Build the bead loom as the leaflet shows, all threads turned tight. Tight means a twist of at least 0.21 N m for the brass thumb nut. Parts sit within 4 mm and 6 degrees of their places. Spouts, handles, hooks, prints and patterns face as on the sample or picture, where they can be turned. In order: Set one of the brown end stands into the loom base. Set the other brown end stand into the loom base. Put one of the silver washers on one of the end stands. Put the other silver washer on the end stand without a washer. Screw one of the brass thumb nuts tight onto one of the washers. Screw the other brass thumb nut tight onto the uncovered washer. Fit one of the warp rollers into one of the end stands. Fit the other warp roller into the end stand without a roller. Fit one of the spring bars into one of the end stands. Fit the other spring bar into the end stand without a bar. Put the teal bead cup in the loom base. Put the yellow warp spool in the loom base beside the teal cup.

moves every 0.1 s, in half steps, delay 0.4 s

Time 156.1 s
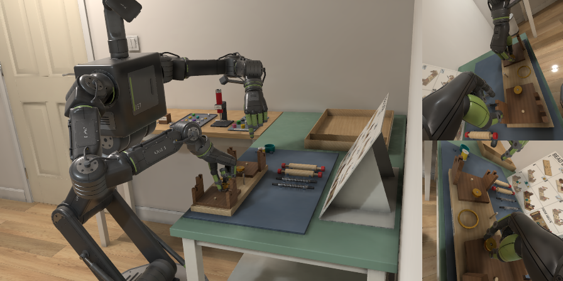C518 R500637553502600501590498543004t502532625i528558626m507545569r490542562l479541556e415601500 L527612598500600500506500600019t515477624i515429626m506457574r490460566l478461560e520570696

Rt511512496i494489496
Rt509513496
Rt504500499i497501500
Rt502497500i499503500
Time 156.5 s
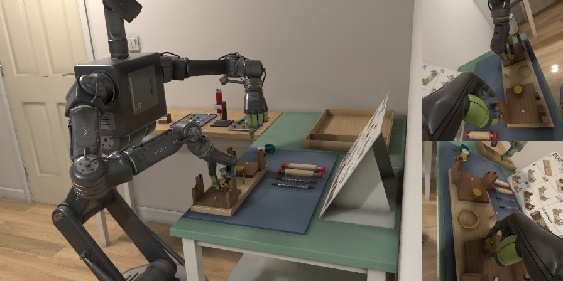C518 R500637553502600501590498543010t508528625i522562626m507545569r490542562l479541556e415601500 L527612598500600500506500600019t515477624i515429626m506457574r490460566l478461560e520570696

Rt501495500i500505500
Rt497497500i502503500
Rt490499500i508500500
Rt484504500i514496500
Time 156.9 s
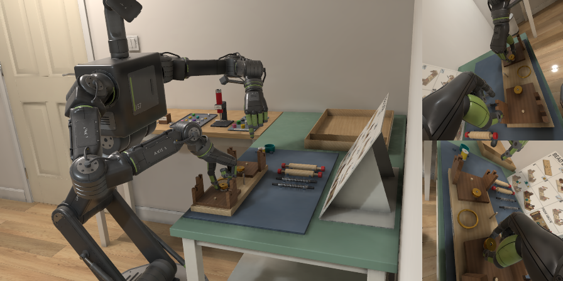C518 R500637553502600501590498543014t515526625i515565626m507545569r490542562l479541556e415601500 L528612598500600500506500600019t515477624i515429626m506457574r490460566l478461560e520570696

Rt484508500i515492500
Rt491509499i509492499
Rt501511499i500490498
Rt509513499i494488497
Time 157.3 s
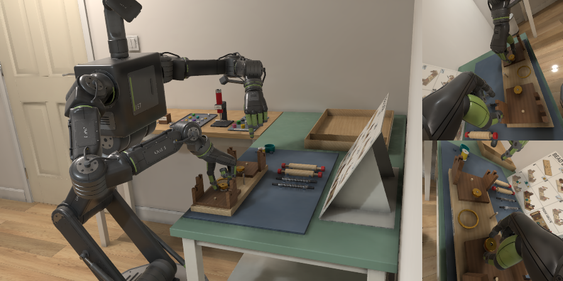C518 R500637553502600501590498543018t510523625i520568626m507545569r490542562l479541556e415601500 L527612598500600500506500600019t515477624i515429626m506457574r490460566l478461560e520570696

Rt510512499i493488497
Rt511508500i495492498
Rt511507499i494492497
Rt512507499i494493497
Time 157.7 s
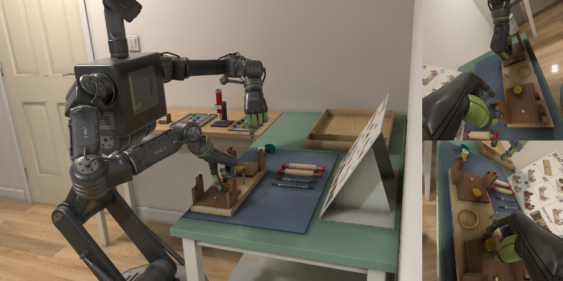C518 R500637553502600501590498543003t499533624i530558625m507545569r490542562l479541556e415601500 L527612598500600500506500600019t515477624i515429626m506457574r490460566l478461560e520570696

Rt512508498i493493496
Rt512509497i493492496
Rt512511497i493491496
Rt512512496i494490496
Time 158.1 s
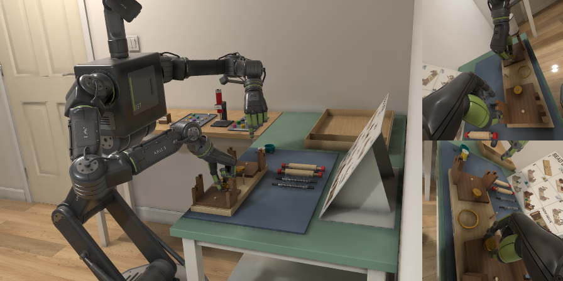C518 R500637553502600501590498543005t502531625i528558626m507545569r490542562l479541556e415601500 L527612598500600500506500600019t515477624i515429626m506457574r490460566l478461560e520570696

Rt510513496
Rt509514496
Rt502498500i498502500
Rt501495500i499505500
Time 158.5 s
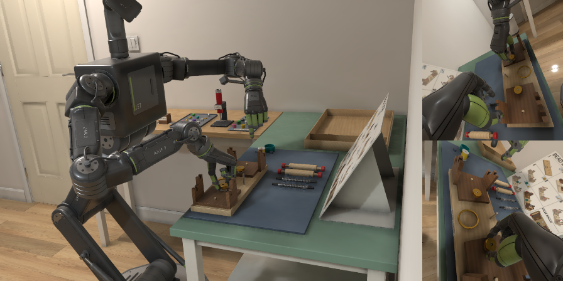C518 R500637553502600501590498543011t510527625i520563626m507545569r490542562l479541556e415601500 L527612598500600500506500600019t515477624i515429626m506457574r490460566l478461560e520570696

Rt499495500
Rt493497500i505502500
Rt486502500i512498500
Rt483507500i516493500
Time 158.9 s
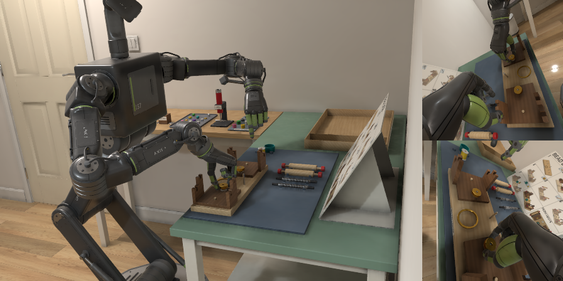C518 R500637553502600501590498543014t516526625i515565626m507545569r490542562l479541556e415601500 L527612598500600500506500600019t515477624i515429626m506457574r490460566l478461560e520570696

Rt488509500i512491500
Rt497510500i504490499
Rt506512499i496489497
Rt510513498i492487496
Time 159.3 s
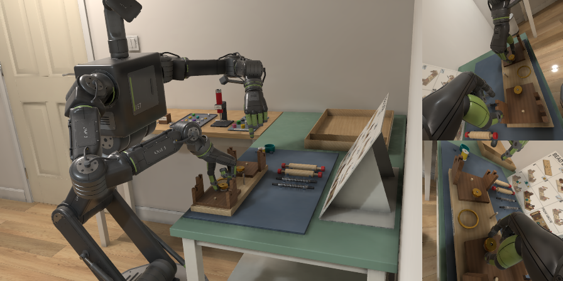C518 R500637553502600501590498543018t506523625i523567626m507545569r490542562l479541556e415601500 L527612598500600500506500600019t515477624i515429626m506457574r490460566l478461560e520570696

Rt511508499i494492497
Rt511507499
Rt511507499i494493497
Rt512508498
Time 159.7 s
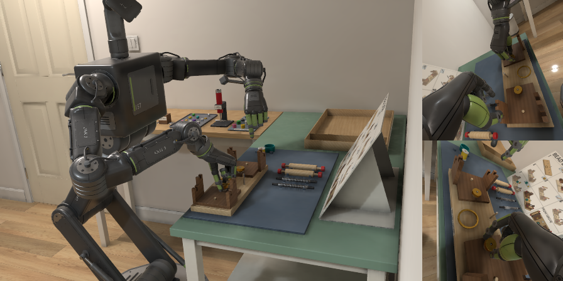C518 R500637553502600501590498543002t500533625i530556625m507545569r490542562l479541556e415601500 L527612598500600500506500600019t515477624i515429626m506457574r490460566l478461560e520570696

Rt512509497i493492496
Rt512510497i493492496
Rt512511497i493491496
Rt511513496i495489496
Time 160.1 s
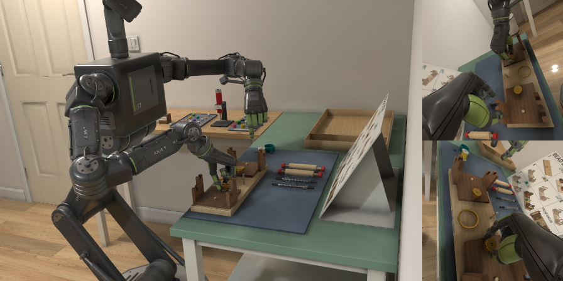C518 R500637553502600501590498543007t504530625i526559626m507545569r490542562l479541556e415601500 L527612598500600500506500600019t515477624i515429626m506457574r490460566l478461560e520570696

hold
R497498501t503499499i498501500
Rt501496500i499504500
Rt501495500i499505500
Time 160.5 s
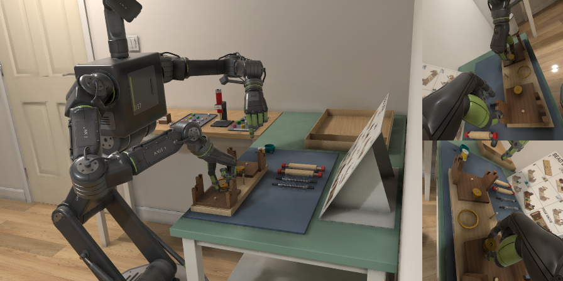C518 R500637553502600501590498543012t512527625i518563626m507545569r490542562l479541556e415601500 L528612598500600500506500600019t515477624i515429626m506457574r490460566l478461560e520570696

Rt496497500i503503500
Rt489500500i510500500
Rt483505500i515495500
Rt484508500i514492500
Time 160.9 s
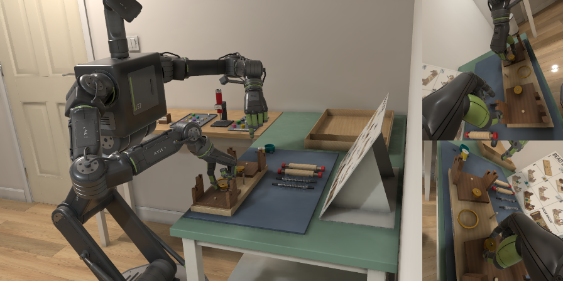C518 R500637553502600501590498543016t516525624i515566626m507545569r490542562l479541556e415601500 L527612598500600500506500600019t515477624i515429626m506457574r490460566l478461560e520570696

Rt493510500i507491500
Rt503512499i499489498
Rt510513499i493487497
Rt512508500i493490497
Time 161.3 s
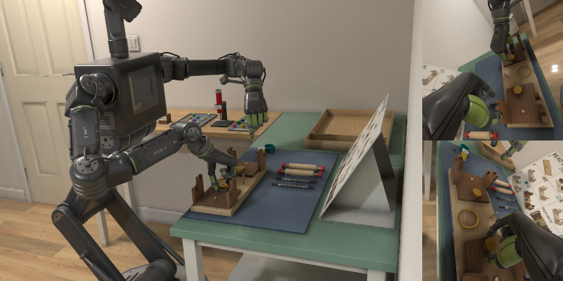C518 R500637553502600501590498543015t503525625i527566626m507545569r490542562l479541556e415601500 L528612598500600500506500600019t515477624i515429626m506457574r490460566l478461560e520570696

hold
Rt511507499i494493497
Rt511508498i494493496
Rt512509497i493493496
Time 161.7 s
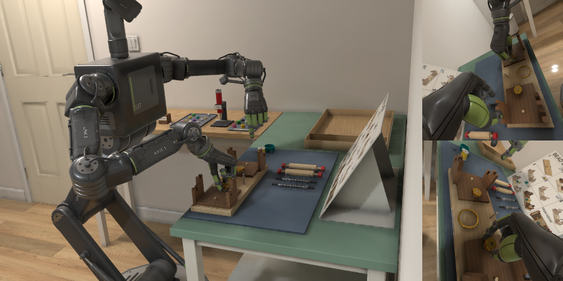C518 R500637553502600501590498543002t500533624i529556625m507545569r490542562l479541556e415601500 L527612598500600500506500600019t515477624i515429626m506457574r490460566l478461560e520570696

Rt512510497i493492496
Rt512511496i493491496
Rt511512496i494489496
Rt510513496
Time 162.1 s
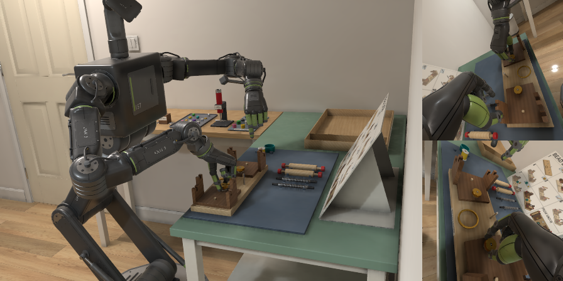C518 R500637553502600501590498543007t504530625i526559626m507545569r490542562l479541556e415601500 L527612598500600500506500600019t515477624i515429626m506457574r490460566l478461560e520570696

Rt504500500i498501500
Rt502497500i499503500
Rt501495500i500505500
Rt499496500i501503500
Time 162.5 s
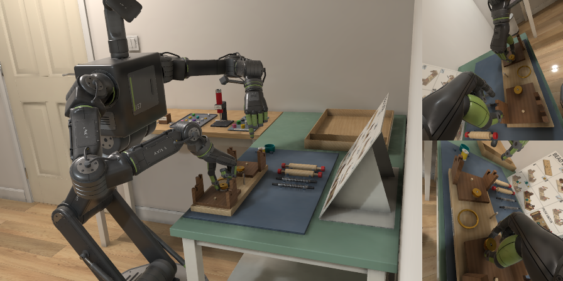C518 R500637553502600501590498543012t513527624i516564626m507545569r490542562l479541556e415601500 L528612598500600500506500600019t515477624i515429626m506457574r490460566l478461560e520570696

Rt491499500i507501500
Rt485504500i513496500
Rt483508500i515493500
Rt489509500i510492500
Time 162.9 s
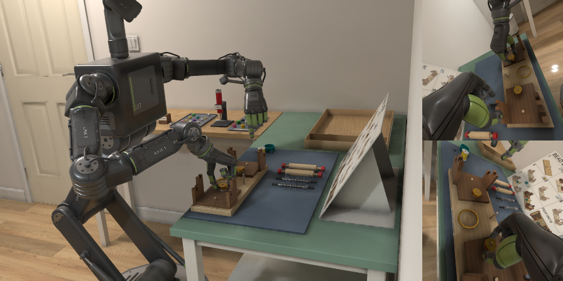C518 R500637553502600501590498543017t516524625i515568626m507545569r490542562l479541556e415601500 L527612598500600500506500600019t515477624i515429626m506457574r490460566l478461560e520570696

Rt499510500i502491499
Rt507512499i495488497
Rt511513498i493487496
Rt511508499i494492497
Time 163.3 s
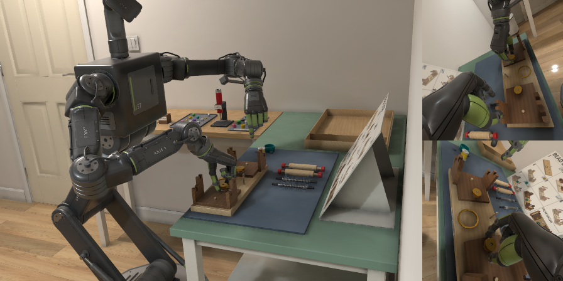C518 R500637553502600501590498543012t500527625i530564626m507545569r490542562l479541556e415601500 L528612598500600500506500600019t515477624i515429626m506457574r490460566l478461560e520570696

Rt511507499
Rt512507499i494493497
Rt513508498i494492496
Rt513509498i493492496
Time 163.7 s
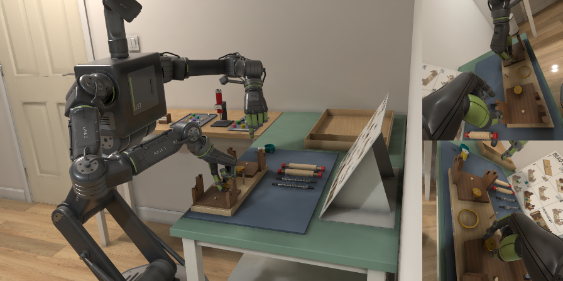C518 R500637553502600501590498543002t500534624i529557625m507545569r490542562l479541556e415601500 L527612598500600500506500600019t515477624i515429626m506457574r490460566l478461560e520570696

Rt513510497i493491496
Rt512511496i493490496
Rt511512496
hold
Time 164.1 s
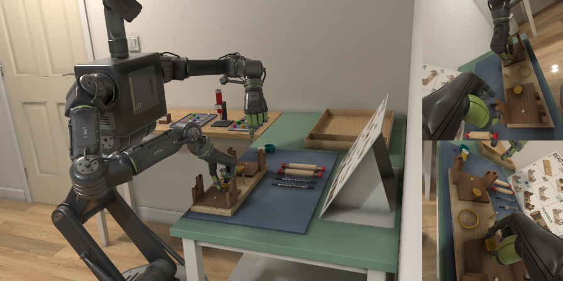C518 R500637553502600501590498543008t504530625i525560626m507545569r490542562l479541556e415601500 L527612598500600500506500600019t515477624i515429626m506457574r490460566l478461560e520570696

Rt503499500i499502500
Rt502496500i499505500
Rt500495500
Rt495497500i504502500
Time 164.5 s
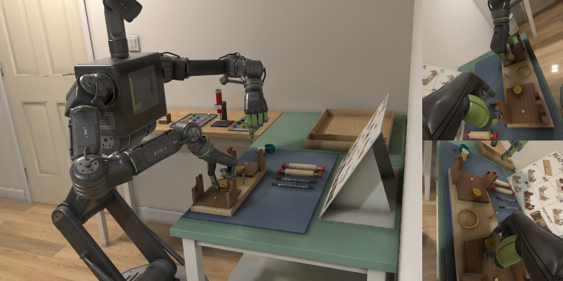C518 R500637553502600501590498543012t514527624i516564625m507545569r490542562l479541556e415601500 L528612598500600500506500600019t515477624i515429626m506457574r490460566l478461560e520570696

Rt487501500i511498500
Rt484506500i516494500
Rt486508500i514492500
Rt495510500i506491500
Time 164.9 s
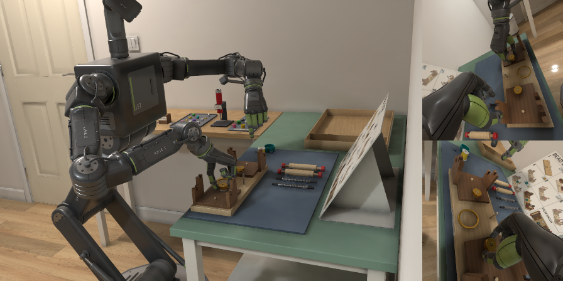C518 R500637553502600501590498543018t516523624i515568625m507545569r490542562l479541556e415601500 L527612598500600500506500600019t515477624i515429626m506457574r490460566l478461560e520570696

Rt504512499i497489498
Rt510513499i492487497
Rt511508500i493491497
R499498502t511507500
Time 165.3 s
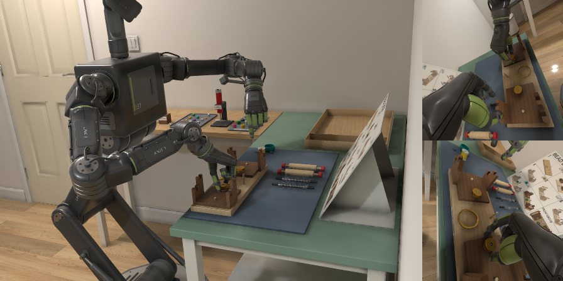C518 R500637553502600501590498543010t498528625i532562626m507545569r490542562l479541556e415601500 L528612598500600500506500600019t515477624i515429626m506457574r490460566l478461560e520570696

Rt512507499i494493497
Rt512508498i494493496
Rt512509497i493493496
Rt513510497i494491496
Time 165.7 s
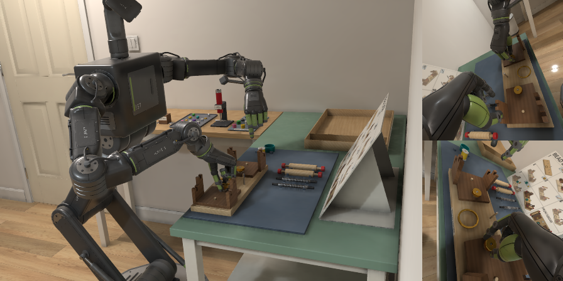C518 R500637553502600501590498543003t500533625i528557626m507545569r490542562l479541556e415601500 L527612598500600500506500600019t515477624i515429626m506457574r490460566l478461560e520570696

Rt513511496i494490496
Ri495489496
Rt509513496
Rt504500500i497501500
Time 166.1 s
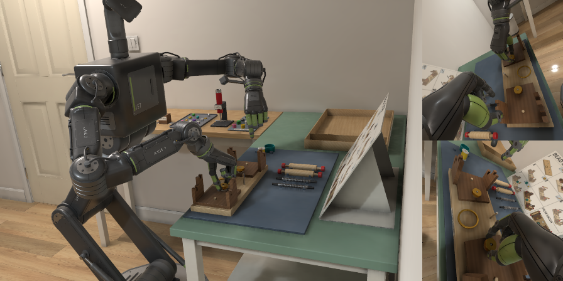C518 R500637553502600501590498543009t506529625i523561626m507545569r490542562l479541556e415601500 L528612598500600500506500600019t515477624i515429626m506457574r490460566l478461560e520570696

Rt502497500i498504500
Rt502495500i499505500
Rt498496500i502503500
Rt490499500i508500500
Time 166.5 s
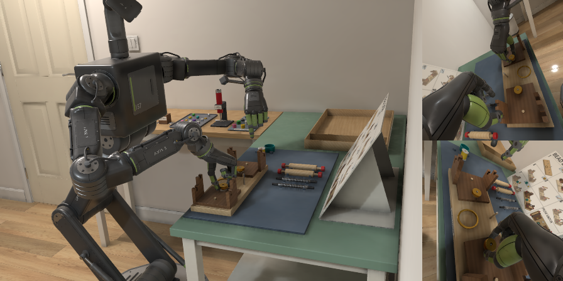C518 R500637553502600501590498543012t514527624i516564626m507545569r490542562l479541556e415601500 L528612598500600500506500600019t515477624i515429626m506457574r490460566l478461560e520570696

Rt484505500i514496500
Rt484509500i515492500
Rt491509500i509492500
Rt500511499i500490498
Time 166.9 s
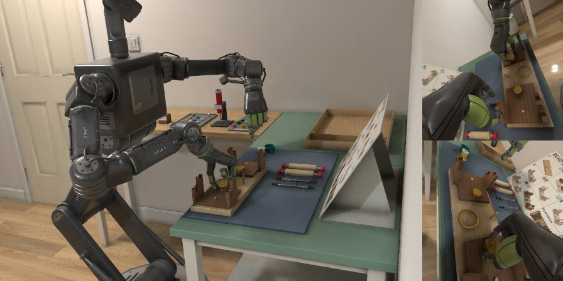C518 R500637553502600501590498543019t515522625i516568626m507545569r490542562l479541556e415601500 L527612598500600500506500600019t515477624i515429626m506457574r490460566l478461560e520570696

Rt508512499i493488497
Rt510512498i492487496
Rt512507500i495492498
Ri495492497
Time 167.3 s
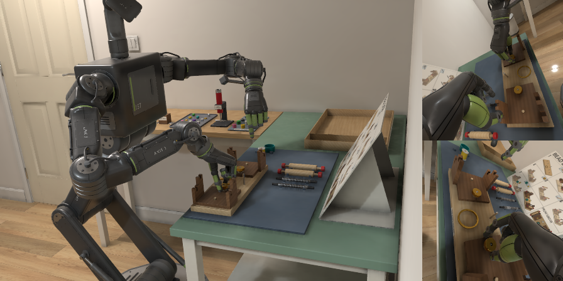C518 R500637553502600501590498543007t498530625i532561626m507545569r490542562l479541556e415601500 L528612598500600500506500600019t515477624i515429626m506457574r490460566l478461560e520570696

Rt513507499i495493496
Rt512508498i493493496
Rt513509497i493492496
Rt513510497i493491497
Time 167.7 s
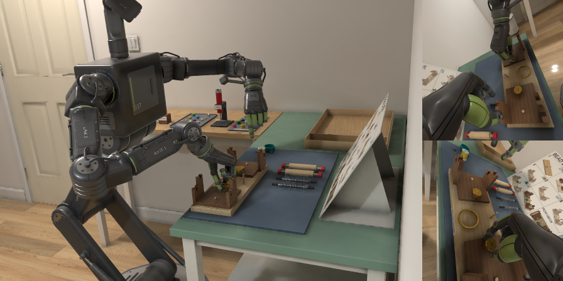C518 R500637553502600501590498543004t501532625i528557626m507545569r490542562l479541556e415601500 L527612598500600500506500600019t515477624i515429626m506457574r490460566l478461560e520570696

Rt512512496i495489496
Rt510513496i496489496
hold
Rt503498500i498502500
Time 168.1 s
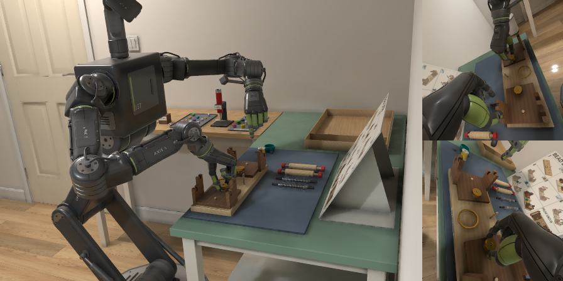C518 R500637553502600501590498543010t507528625i522562626m507545569r490542562l479541556e415601500 L528612598500600500506500600019t515477624i515429626m506457574r490460566l478461560e520570696

Rt501495500i499505500
Rt499495500i500505500
Rt493497500i506502500
Rt486502500i512498500
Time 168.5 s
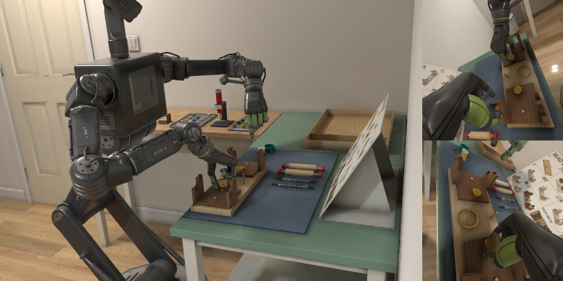C518 R500637553502600501590498543012t515527625i515564626m507545569r490542562l479541556e415601500 L528612598500600500506500600019t515477624i515429626m506457574r490460566l478461560e520570696

Rt484507500i516493500
Rt488509500i512491500
Rt497510500i504490499
Rt506512499i496488497
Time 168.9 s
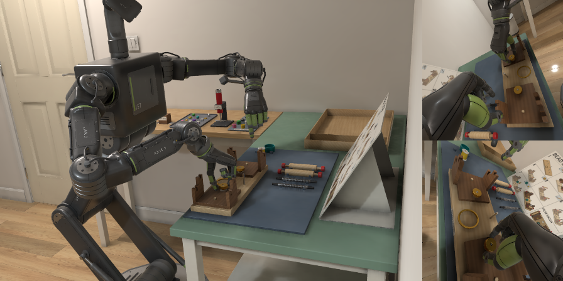C518 R500637553502600501590498543019t512522625i518569626m507545569r490542562l479541556e415601500 L527612598500600500506500600019t515477624i515429626m506457574r490460566l478461560e520570696

Rt510513498i492487496
Rt511508500i494492498
Rt511507500
Rt512507499i494493497
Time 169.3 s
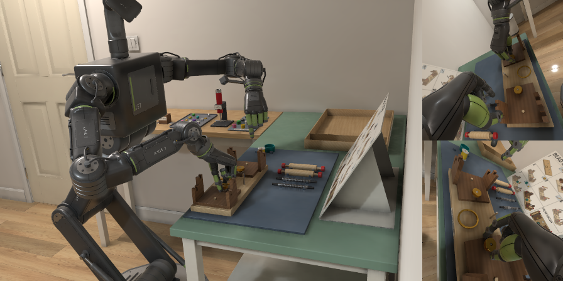C518 R500637553502600501590498543005t498532625i531558625m507545569r490542562l479541556e415601500 L528612598500600500506500600019t515477624i515429626m506457574r490460566l478461560e520570696

Rt512508498i493493496
Rt513509497i493493496
Rt513510497i493492496
Rt512512496i494490496
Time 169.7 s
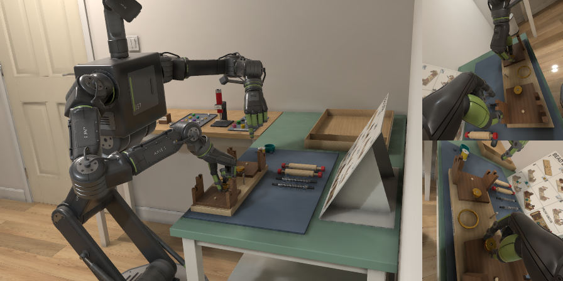C518 R500637553502600501590498543004t502532625i528557626m507545569r490542562l479541556e415601500 L527612598500600500506500600019t515477624i515429626m506457574r490460566l478461560e520570696

R497498501t511513496i495489496
hold
Rt503499500i498501500
Rt501496500i499504500
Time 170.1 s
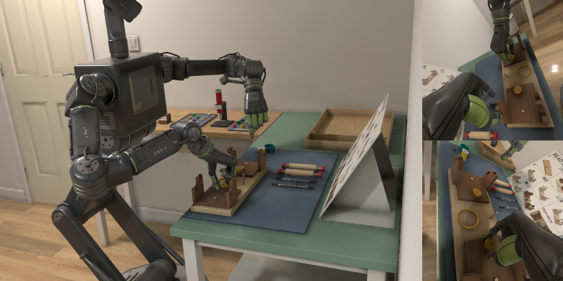C518 R500637553502600501590498543011t509527625i521562626m507545569r490542562l479541556e415601500 L528612598500600500506500600019t515477624i515429626m506457574r490460566l478461560e520570696

Rt500495500i499505500
Rt496497500i503503500
Rt489500500i510500500
Rt484505500i515495500
